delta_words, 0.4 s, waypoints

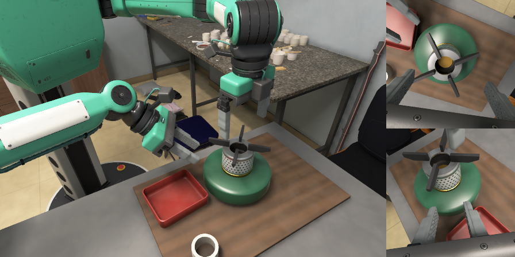R -17 391 433, 73 68 -1, -1 0 -100, 40. L 99 321 446, 1 100 1, 78 -1 62, 110. Base. Camera 518, -3 60 80, 100 4 0

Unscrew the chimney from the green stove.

R away 1 tipleft 1 L right 6 near 20 cw 12 B501501500
